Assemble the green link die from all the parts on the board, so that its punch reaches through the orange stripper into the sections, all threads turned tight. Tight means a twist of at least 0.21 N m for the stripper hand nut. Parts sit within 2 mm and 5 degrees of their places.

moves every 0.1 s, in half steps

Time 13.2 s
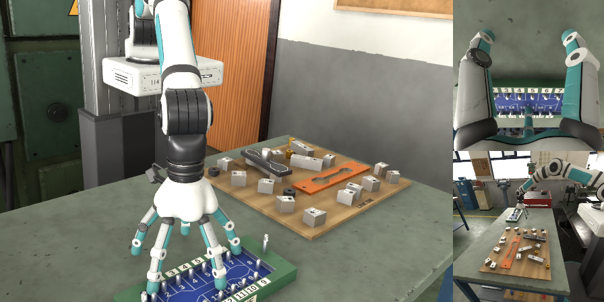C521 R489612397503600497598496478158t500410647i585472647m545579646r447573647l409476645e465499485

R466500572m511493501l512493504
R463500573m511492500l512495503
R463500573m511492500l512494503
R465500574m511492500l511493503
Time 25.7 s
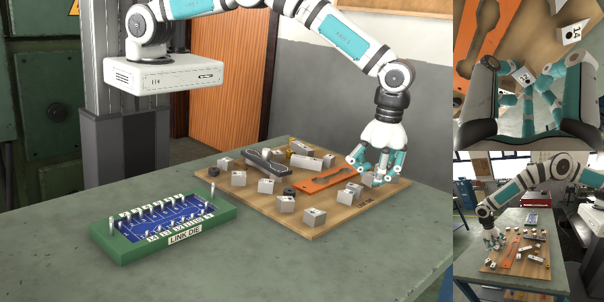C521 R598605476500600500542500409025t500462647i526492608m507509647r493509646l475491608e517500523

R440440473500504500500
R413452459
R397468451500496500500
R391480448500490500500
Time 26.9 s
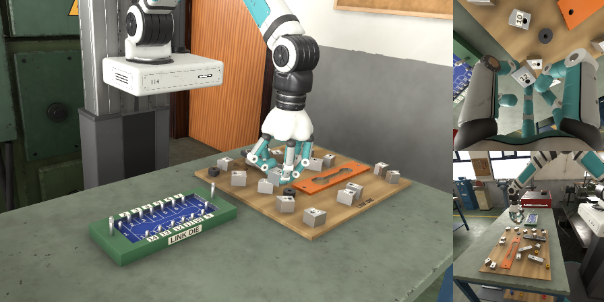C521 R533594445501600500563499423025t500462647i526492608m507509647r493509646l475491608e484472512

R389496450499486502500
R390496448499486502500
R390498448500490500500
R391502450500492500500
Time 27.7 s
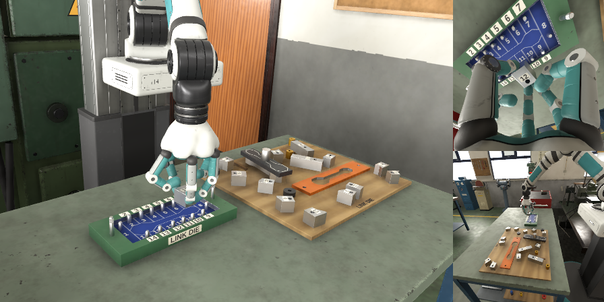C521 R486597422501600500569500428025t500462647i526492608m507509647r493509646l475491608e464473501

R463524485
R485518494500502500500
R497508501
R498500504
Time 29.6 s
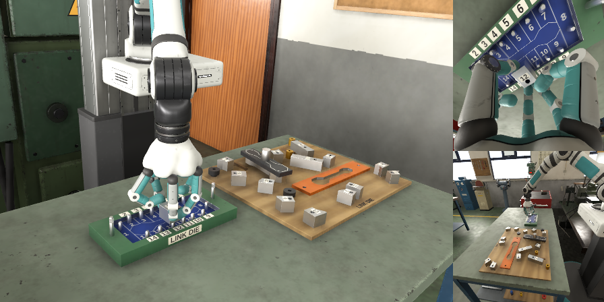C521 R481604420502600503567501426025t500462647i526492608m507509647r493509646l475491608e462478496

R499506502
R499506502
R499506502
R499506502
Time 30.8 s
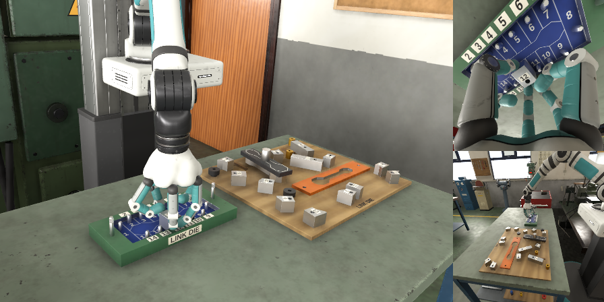C521 R481608420502600503567501426030t500459646i526492608m509511646r492511646l475491608e462481495

Rt500482499m505506500r495506500
Rt500493500m504507500r496507500
Rt500504500m501503500r498503501
Rt500508501r500501501
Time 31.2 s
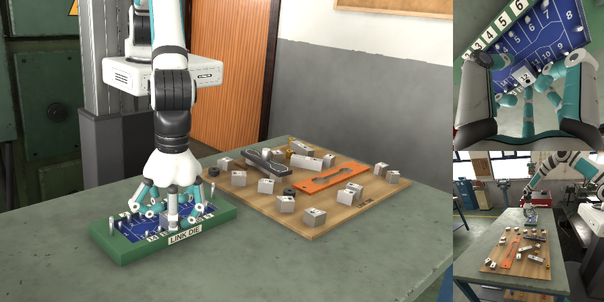C521 R481608420502600503567501426046t500450646i526492608m513517646r487517646l475491608e462481495

Rt500506500
Rt500503500m499499500r501499500
Rr502499500
Rr502499500
Rr501499500
hold
Rr499500500
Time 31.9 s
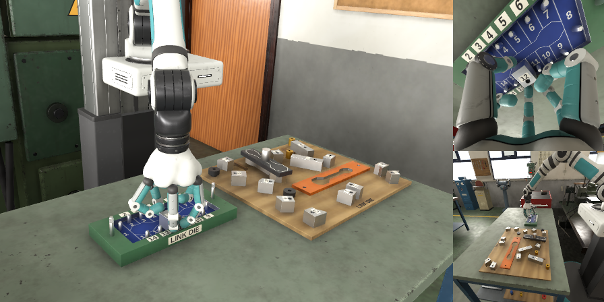C521 R481608420502600503567501426040t500455647i526492608m512516646r489516647l475491608e462481495

R499490502r498501500
R503476503r497502500
R513460510499498497500r499501500
R532450517501494498500
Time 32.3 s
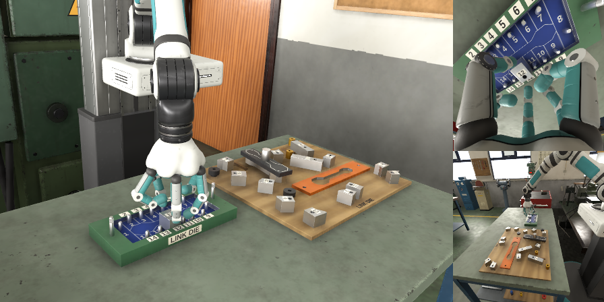C521 R483602421503600503568500427042t500455646i526492608m512516646r487517647l475491608e462478497

R559452529500492500500
R585462540499490502500
R600474546499492502500r501500500
R606482548498494499500
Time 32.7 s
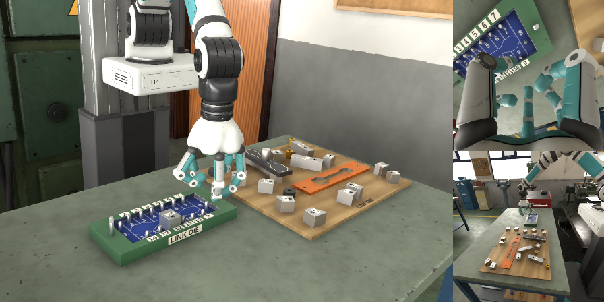C521 R503595429501600502572501431041t500455646i526492608m512516646r488517647l475491608e469473503

R607492551
R607496551500498500500
R607498549500498500500
R607498549498498499500
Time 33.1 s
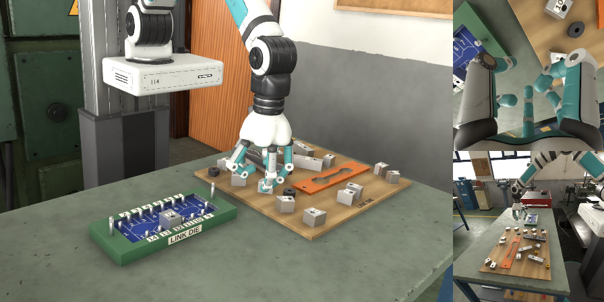C521 R527595440501600501574500432041t500455646i526492608m512516646r488517647l475491608e480472509

R607498549498498499500
R605498550500498500500
R605498550
R606498548
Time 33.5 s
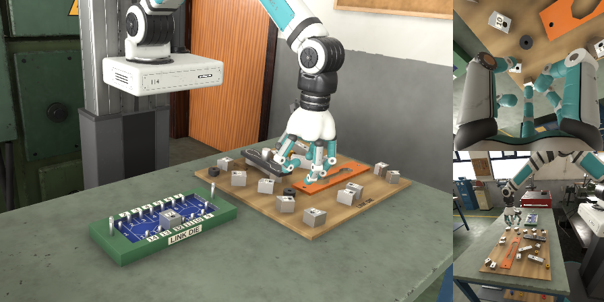C521 R551595451500600501574500433041t500455646i526492608m512516646r488517647l475491608e491476513

R606500548498500499500
R606502548498498499500
R603506549500496500500
R598510545500492500500
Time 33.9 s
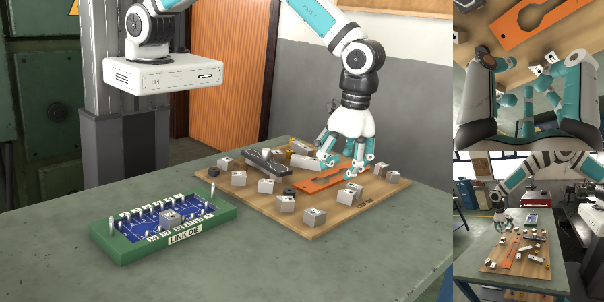C521 R575596462499600500576501435041t500455646i526492608m512516646r488517647l475491608e503484518

R580518537499492497500
R559522529499492497500
R532522516
R513520505501498498500
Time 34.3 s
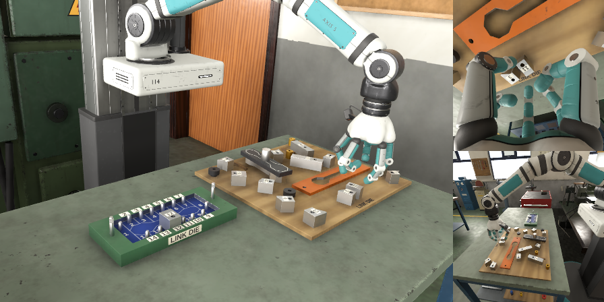C521 R587601467500600500579500438041t500455646i526492608m512516646r488517647l475491608e511493520

R500510500
hold
hold
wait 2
R496498498
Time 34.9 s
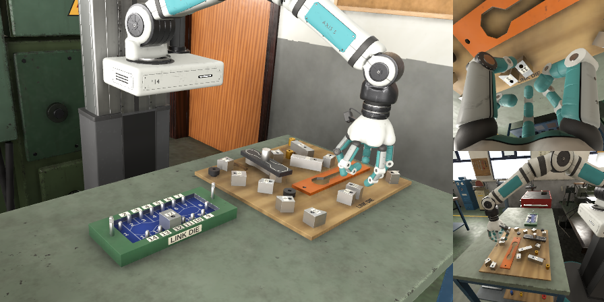C521 R587602467500600500579500439041t500455646i526492608m512516646r488517647l475491608e511494519

R494498498
hold
hold
hold
R497506501
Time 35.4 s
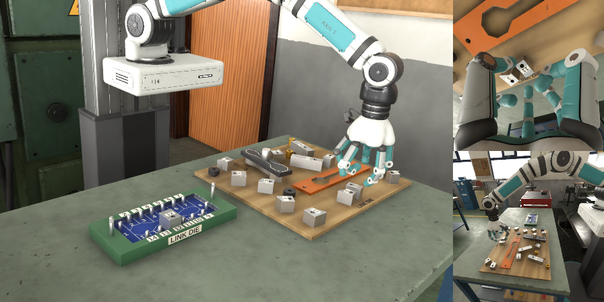C521 R587602467500600500579500439041t500455646i526492608m512516646r488517647l475491608e511494519

R497516503
R497524503
R497526501
R498522499
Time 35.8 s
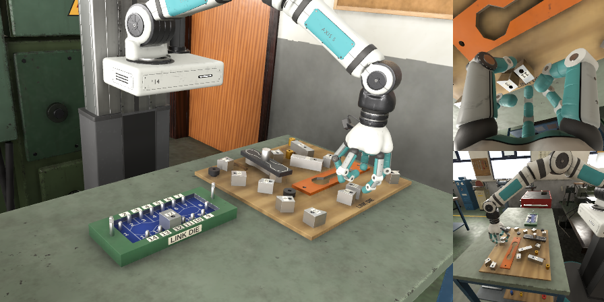C521 R587607467500600500579500439041t500455646i526492608m512516646r488517647l475491608e512496519

R498516499
R497508501
hold
hold
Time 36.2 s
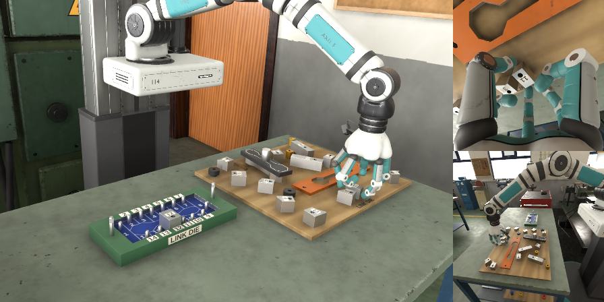C521 R587610467500600500579500439041t500455646i526492608m512516646r488517647l475491608e513498518

hold
Rt500508500m495494500r504493500
hold
Rt500507500m495494500r504494500
Rm498497500
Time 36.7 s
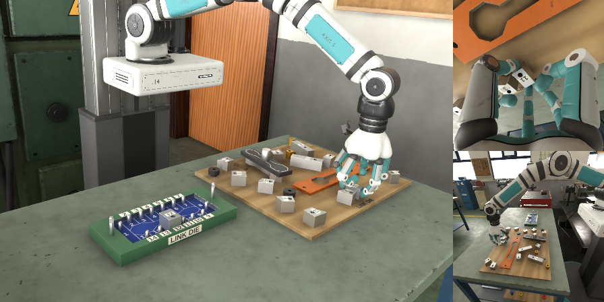C521 R587610467500600500579500439029t500461647i526492608m508512647r491512647l475491608e513498518

Rt500504500m499497500r504496499
Rt500506499m498496499r505495498
Rt500507499m498495498r505493497
Rt500509498m497494497r505492496
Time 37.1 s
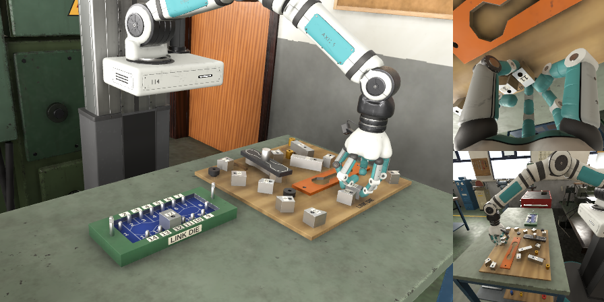C521 R587610467500600500579500439027t500462647i526492608m508510648r493511648l475491608e513498518

Rt500510497m496494496r504492494
Rt500511495m495494495r503493495
hold
hold
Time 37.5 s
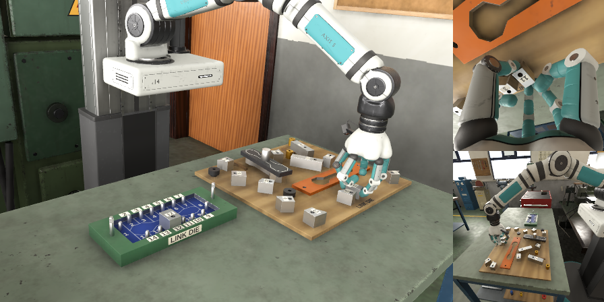C521 R587610467500600500579500439026t500463647i526492608m507510647r493511647l475491608e513498518

R498486499
R496472498
R484452496500504500500
R469438491500510500500
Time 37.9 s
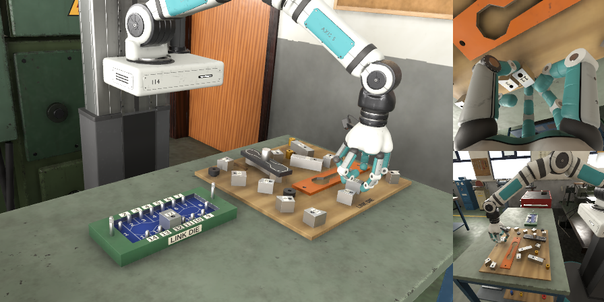C521 R586605467500600500578500438026t500463646i526492608m507511647r493511647l475491608e511494519

R441434480500530500500
R416444472500552500500
R402460466500574500500
R398476464502590501500
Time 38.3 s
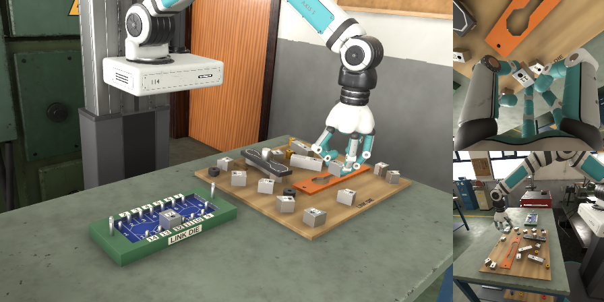C521 R569593461500600499550499413026t500463646i526492608m507511647r493511647l475491608e501480519

R402488466502598501500
R405494467500600500500
R406496470500600500500
R408496471500600500500
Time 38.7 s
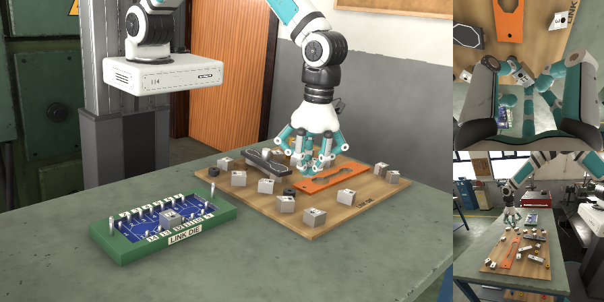C521 R548592454501600500476500403026t500463646i526492608m507511647r493511647l475491608e490473516

R409496469500600500500
R409496469502600501500
R409498469502600501500
R409498469499600502500
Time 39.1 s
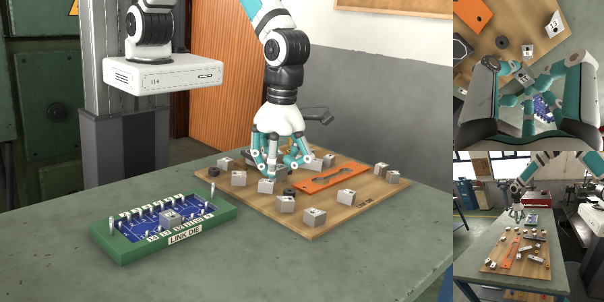C521 R529592447501600500415501447026t500463646i526492608m507511647r493511647l475491608e481469514

R409498469499600502500
R411498470500600500500
R406498470500600500500
R403500468500598500500
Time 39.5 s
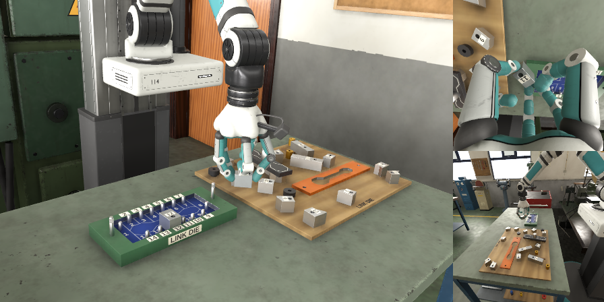C521 R509592439500600500402500521026t500463646i526492608m507511647r493511647l475491608e472466511

R397504466500588500500
R395510465500574500500
R409518469499552502500
R432524476499530502500
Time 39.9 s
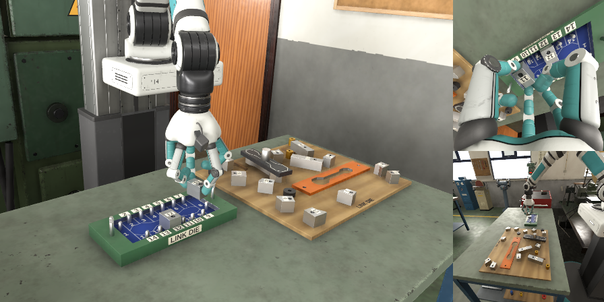C521 R487595432501600500429501570026t500463646i526492608m507511647r493511647l475491608e463467507

R460524488499514502500
R484518498
R496510500500500500500
R499502502
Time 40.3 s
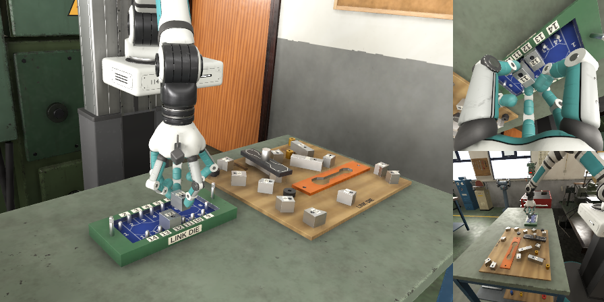C521 R481600430500600500433500574026t500463646i526492608m507511647r493511647l475491608e462470504

hold
hold
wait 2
R503496503
hold
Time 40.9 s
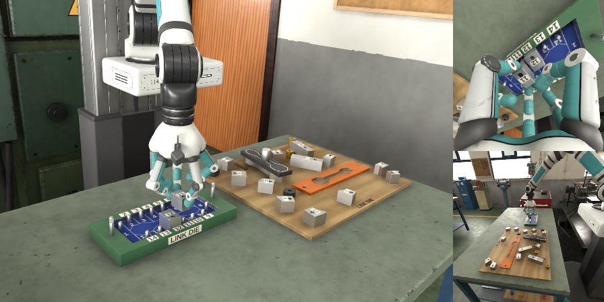C521 R482600430500600500433500574026t500463646i526492608m507511647r493511647l475491608e462470504

hold
hold
R499500502
R499504502500502500500
